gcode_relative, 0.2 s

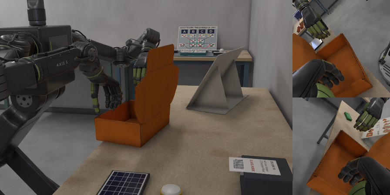R 311 -152 137, 1 0 -100, 31 95 0, 50, tips 15 14 124, 21 79 125, 4 79 125, -12 80 122, -28 82 109. L 385 160 150, 1 0 -100, 19 98 0, 50, tips 15 -15 124, 21 -79 125, 4 -79 125, -12 -80 122, -27 -82 109. Base. Camera 629 -1134 434, -16 95 -25, 99 16 -2

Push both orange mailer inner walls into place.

T1 G91 G1 X-5.6 Y20.0 Z-23.6 A-0.1 B0.2 C0.3 S50.0
T2 G91 G1 X-6.9 Y-26.8 Z-32.8 A-0.2 B0.0 C-1.1 S49.9
